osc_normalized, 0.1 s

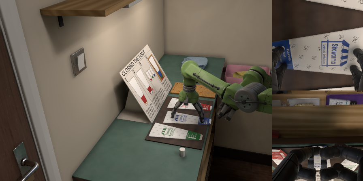R 398 -77 826, 50 0 -86, 0 100 0, 0, tips 0 0 147, 18 11 108, -18 11 108, -18 -11 109. L 549 -80 802, 1 0 -100, 100 0 1, 126, tips 18 74 146, 18 -71 148, -18 -69 148, -18 74 147. Base. Camera 345 1086 1572, 33 -82 -46, -94 -34 -6

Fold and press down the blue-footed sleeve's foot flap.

[0.000, 0.000, 0.000, 0.000, 0.000, 0.000, 1.00, 0.000, 0.000, 0.000, 0.000, 0.000, 0.000, 0.000, 0.000, 0.000, 0.000, 0.000, 0.000, -0.040, 0.000, -0.001, 0.000, 0.000, 0.000, -1.00, 0.000, 0.000, 0.000, 0.000, 0.000, 0.000, 0.000, -0.006, -0.004, 0.000, 0.000, 0.000, 0.000, 0.000, 0.000]
